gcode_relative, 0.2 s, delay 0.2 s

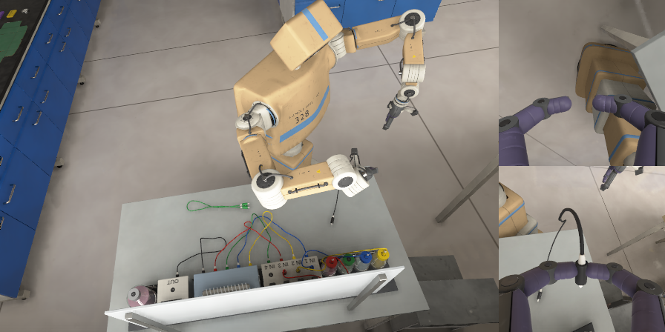R 396 -132 366, -13 70 -70, 85 44 29, 6, tips 0 -12 129, 0 11 129. L 337 294 172, -13 -3 -99, 24 -97 0, 21, tips 0 19 130, 0 -19 131. Base. Camera 541 -791 1312, -41 38 -83, 77 64 -9

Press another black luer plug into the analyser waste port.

T1 G91 G1 X-9.0 Y-2.5 Z39.0 A5.4 B-3.2 C2.2 S0.0
T2 G91 G1 X0.0 Y0.0 Z0.0 A0.0 B0.0 C0.0 S21.6
